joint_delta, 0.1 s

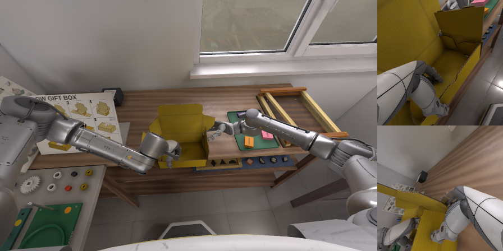R joints 33 51 -52 90 132 -38 19, 557 -119 92, -41 90 -13, 86 33 -40, 74, tips 12 9 134, 25 98 136, 7 99 135, -11 99 131. L joints 67 41 -111 120 21 -55 101, 459 38 27, -23 0 -97, -89 41 21, 65, tips 12 -12 133, 24 -86 136, 7 -101 133, -11 -96 131. Torso joints 809. Base. Camera 128 -7 702, 63 -5 -78, -8 -100 0

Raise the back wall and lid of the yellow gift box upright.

R507531450567467604565493t500504500i500497500m500495500r500498500 L507492494481542522484498t499498501i501492500m500504503r500500500 B500500500
